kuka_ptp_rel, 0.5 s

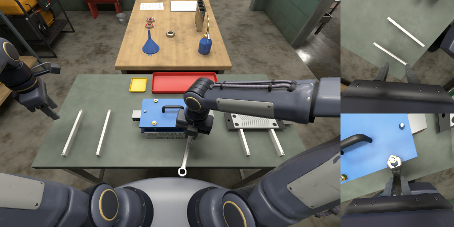R joints -13 14 25 122 -25 60 -111, 303 -75 938, 0 0 -100, -26 -97 0, 19. L joints 14 1 -7 96 -19 75 -77, 358 410 1017, 0 0 -100, -87 -50 0, 45. Torso joints 450. Base. Head 0 55. Camera 44 1 1452, 57 0 -82, 0 -100 0

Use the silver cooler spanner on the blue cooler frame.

R: PTP_REL {A1 0.38, A2 0.92, A3 -0.21, A4 -1.16, A5 -0.65, A6 0.42, A7 -1.43}
R: GRIP(0.4)
